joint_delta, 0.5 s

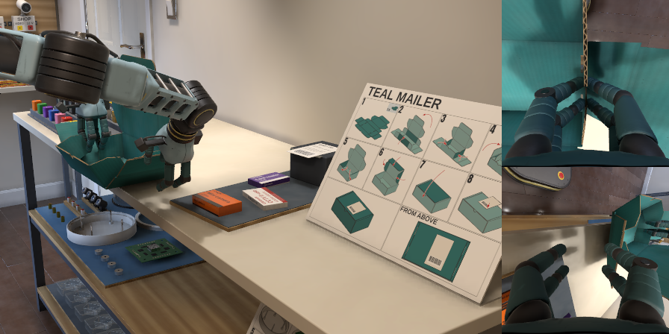R joints 81 60 -101 95 -53 57 99, 461 -173 896, -7 65 -75, -9 75 66, 52, tips 18 -34 131, 19 34 132, -19 34 131, -19 -34 131. L joints 59 59 -73 114 -109 87 151, 420 230 869, 1 0 -100, -14 99 0, 0, tips 18 6 130, 19 -7 130, -19 -6 130, -19 7 130. Torso joints 702. Base. Camera 19 -1390 1275, 46 85 -28, 88 -48 -1

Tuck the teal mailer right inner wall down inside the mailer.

R481453493505485453529501t500500500i500500500m500500500r500500500 L495496496490496493496500t500488494i500518490m500518491r500482491 B500500500
